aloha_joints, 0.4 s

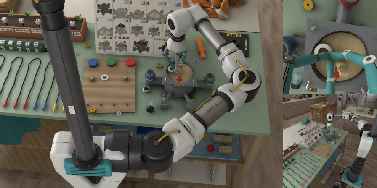R joints 97 54 -89 85 -89 93 -33, 589 -283 119, 1 0 -100, -43 -90 -1, 0, tips 0 -5 199, 5 4 199, -5 4 198. Torso joints 293. Base. Camera -456 -204 1411, 57 4 -82, 4 -100 -2
[1.701, 0.940, -1.554, 1.491, -1.557, 1.618, -0.578, 0.00, 0.000, -0.005, 0.199, 0.005, 0.004, 0.199, -0.005, 0.004, 0.198, 0.293, 0.000, 0.000, 0.000]

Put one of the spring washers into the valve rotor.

[1.726, 0.934, -1.541, 1.482, -1.545, 1.654, -0.579, 0.00, 0.000, 0.003, 0.196, -0.005, -0.003, 0.194, 0.004, -0.002, 0.195, 0.293, 0.000, 0.000, 0.000]
